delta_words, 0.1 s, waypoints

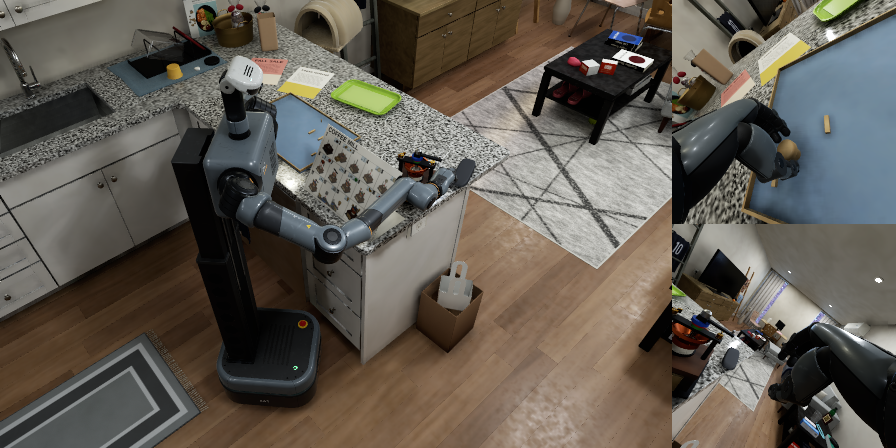R 349 1210 1366, 35 82 45, 49 -57 65, 40, tips 17 18 124, 26 75 125, 6 75 125, -13 40 66. L -423 1451 2179, 0 100 1, -32 1 -95, 40, tips 17 -18 124, 26 -75 125, 6 -74 125, -13 -41 67. Base. Camera 1494, -2 71 70, 100 2 0

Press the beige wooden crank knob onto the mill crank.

R right 0 tipaway 0 open 1t500500500i500499500m500500500r500501499 L up 1 cw 1 close 9t500496500i499506500m500506500r500500500 B500500500
